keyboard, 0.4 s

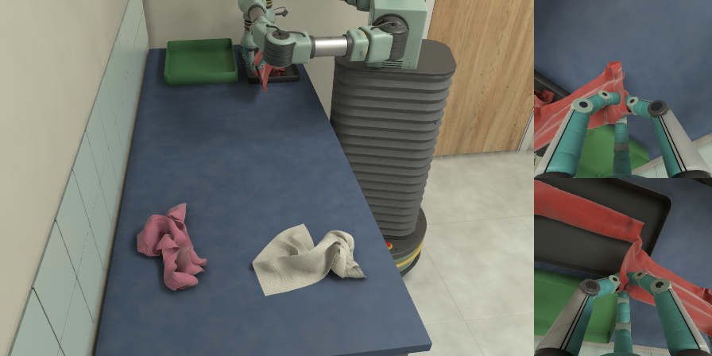R -10 730 1864, 0 100 0, -13 0 -99, 1, tips 0 -4 147, 8 8 147, -8 6 148. L -49 729 1624, 0 100 1, -15 1 -99, 2, tips 0 5 146, 11 -6 145, -5 -6 148. Base. Camera 874, 0 61 80, 100 0 0

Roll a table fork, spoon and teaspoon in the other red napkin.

R> z51 L> z47 B 4 -17 -0.7
